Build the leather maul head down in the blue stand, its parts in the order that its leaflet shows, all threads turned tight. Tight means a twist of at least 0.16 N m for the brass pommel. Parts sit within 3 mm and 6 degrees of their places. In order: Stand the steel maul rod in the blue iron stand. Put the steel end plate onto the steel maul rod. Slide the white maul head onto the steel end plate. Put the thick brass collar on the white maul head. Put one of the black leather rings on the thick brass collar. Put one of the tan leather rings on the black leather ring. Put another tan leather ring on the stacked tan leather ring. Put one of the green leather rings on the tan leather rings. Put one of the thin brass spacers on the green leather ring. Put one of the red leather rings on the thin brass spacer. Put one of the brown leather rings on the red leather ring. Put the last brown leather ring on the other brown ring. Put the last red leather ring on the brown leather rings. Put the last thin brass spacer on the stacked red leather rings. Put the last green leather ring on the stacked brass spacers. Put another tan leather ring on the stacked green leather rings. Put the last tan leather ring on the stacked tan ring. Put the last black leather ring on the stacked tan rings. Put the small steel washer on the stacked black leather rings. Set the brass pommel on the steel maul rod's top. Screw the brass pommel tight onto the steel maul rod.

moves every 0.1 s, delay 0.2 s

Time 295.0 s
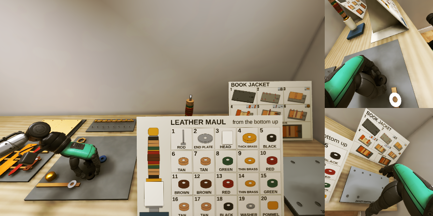C530 R609554299499600500532500595096t515488623i521606624m504606625r487607622l472604602e622534198 L430611324505598483405499468015t515475624i515433626m507457574r490460566l478461559e375561250

Lt500491498i501509497m500500497r500500497l501499498
L500498500t501491498i501508498l501499497
L501493500t501491498m500500497r500500497
L501486500t501494499i501505499m500500497r500500497l501500498
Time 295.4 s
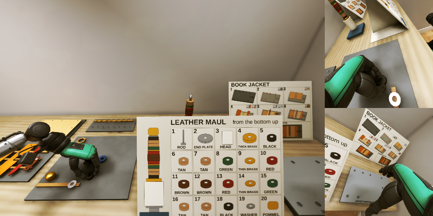C530 R609554299499600500532500595096t515488623i521606624m504606625r487607622l472604602e622534198 L430611324505598483405499468014t515475624i515435625m507457573r490460565l479461559e375561249

L500476500500497500500t501496499i501504499m500500497r500500497l500500498
L501468501500493500500m500500497r500499498l500499498
L508462505500488500500
L518459510500486500500
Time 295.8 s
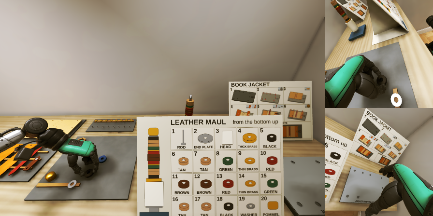C530 R609554299499600500533500595096t515488623i521606624m504606625r487607622l472604602e622534198 L430603324505598483406499465014t515475624i515434625m507457568r490460561l479460555e373557249

L529461516500486500500
L538465521500487499500
L542470524500489500500
L544472524500490500500
